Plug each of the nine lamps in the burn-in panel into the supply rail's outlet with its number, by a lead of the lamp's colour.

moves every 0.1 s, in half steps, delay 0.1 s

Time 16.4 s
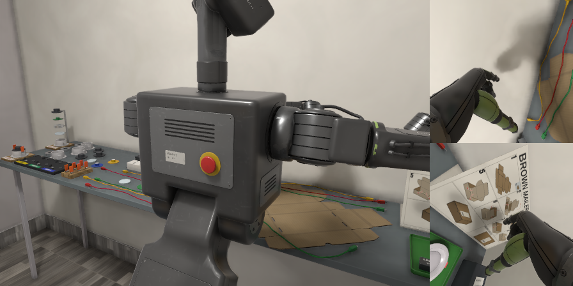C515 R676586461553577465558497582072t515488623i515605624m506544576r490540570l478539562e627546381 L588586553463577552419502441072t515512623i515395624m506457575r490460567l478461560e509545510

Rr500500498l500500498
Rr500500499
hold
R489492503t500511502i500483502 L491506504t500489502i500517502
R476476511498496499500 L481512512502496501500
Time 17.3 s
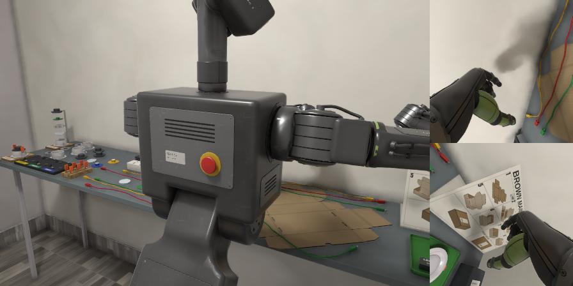C515 R669579468557576468553496585048t515501625i515587626m506543574r490540566l479539560e628545385 L582590557461576551422502438049t515499625i515413626m506457575r490460567l478461560e505547513

R469528594498488496500t500510500i500489500 L449540536502492504500t500490500i500511500
R477542594498488496500t500509500i500488500 L450540535503492502500t500491500i500512500
R480548592498488496500t500509500i500487500e492514580 L449538536503490502500t500491500i500512500e477508514
R483552588499488497500t500509500i500494500 L449538536503490502500t500491500i500506500e478506512
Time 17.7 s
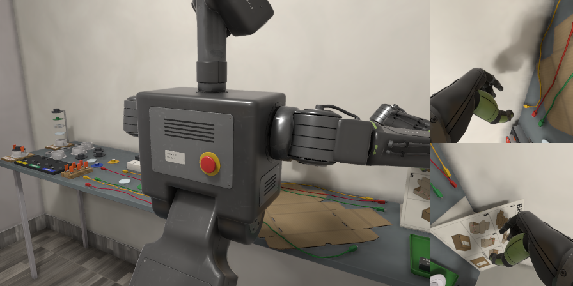C515 R662583488561574472544497590030t515513625i515573626m506543574r490540566l479539560e628549403 L571599566455574550426501432030t515487625i515427626m506457575r490460567l478461560e498552517

R489556585500488496500t500510499i500495499 L449538536503490502500t500490500i500505500
R494564581499488494500t500512499 L449540536502490504500t500488500
R498570579498488496500t500508498i501488497m500500499r500501499l500501499 L449540536502490504500t500491498i501512497m500500499r500500499l500500499
R502574577499488497500t500503500i500499500m500501500r500501500l500501500 L450542535503490502500t500495499i500501499l501500500
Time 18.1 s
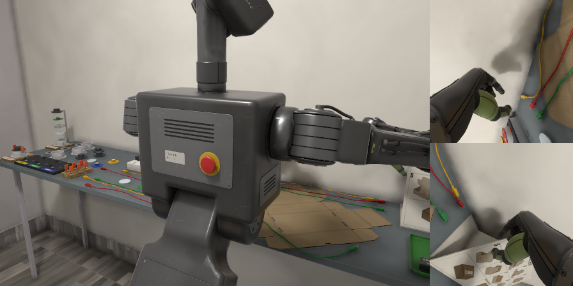C515 R659595508566572477536498593014t515524624i515565625m506543574r490540566l479539560e624555419 L560607574450572548432501427015t515476625i515435626m506457575r490460567l478461560e493555519

R505578571500486496500t500502500i500498500 L453546534503490502500t500498500
R505582564500486496500t501516496i502488496m500500499r500500498l500500499 L458552530503490502500
R503584552500488496500t500502501i500503501m500500501r500499500l500499500e458526559 L467556522503492502500
R502580534500488496500t500507499i500495499m500500499r500500499l501500499 L484556511503492502500
